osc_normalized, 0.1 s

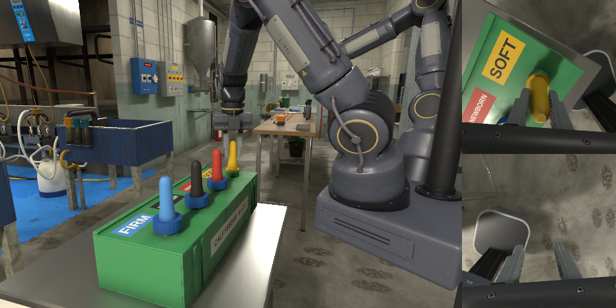R 422 -220 256, 0 0 -100, 41 -91 0, 42. L 434 230 187, 0 -1 -100, -52 -85 1, 26. Base. Camera -215 736 382, 77 -59 -23, -61 -79 0

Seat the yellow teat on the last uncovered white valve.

[0.000, 0.000, 0.000, 0.000, 0.000, 0.000, 0.24, 0.000, 0.000, 0.000, 0.000, 0.000, 0.000, 0.17, 0.000, 0.000, 0.000]
